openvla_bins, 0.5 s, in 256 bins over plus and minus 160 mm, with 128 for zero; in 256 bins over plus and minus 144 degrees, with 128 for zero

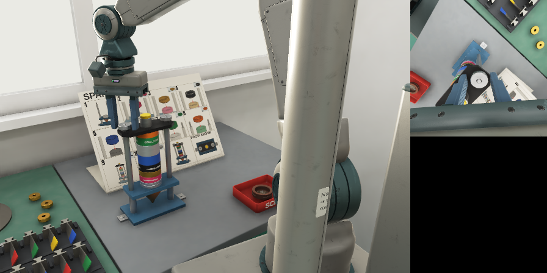R -186 -30 827, 1 93 38, -98 -6 18, 39. Camera 541, -1 -92 -39

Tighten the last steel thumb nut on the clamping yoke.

128 128 128 128 128 128 0
